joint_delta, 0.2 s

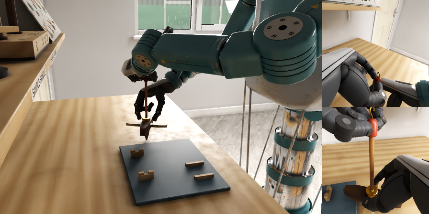R joints 14 27 -44 105 -5 -51 97, 467 -87 78, 27 59 -76, 89 -45 -3, 20, tips 15 22 124, 16 71 125, 6 43 74. L joints 57 15 -68 72 95 -44 13, 467 -94 191, -48 -60 -64, -80 60 3, 3, tips 19 -33 107, 19 -57 108, 6 -45 63. Torso joints 399. Base. Camera 582 716 388, -18 -93 -33, -98 19 1

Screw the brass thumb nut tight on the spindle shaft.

R548556458478598581449501t500500500i500500500m500500500 L497499499495500500495497t502478486i504521485m500501501
